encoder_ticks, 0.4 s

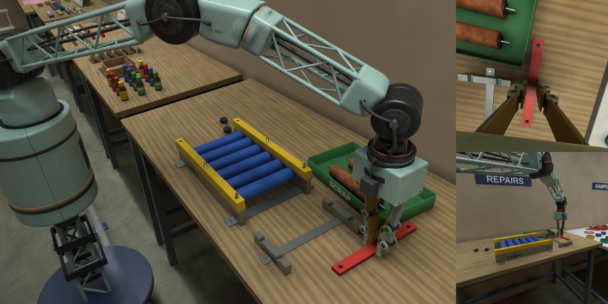R joints 56 72 46 0 62 -55, 635 -881 26, 0 0 -100, 0 -100 0, 25. Torso joints 244. Base. Camera 71 -1301 715, 37 76 -54, 86 -49 -10
2680,2872,2566,2048,2755,1418,25,244,0,0,2048

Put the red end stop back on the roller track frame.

2679,2844,2570,2048,2780,1418,0,244,0,0,2048
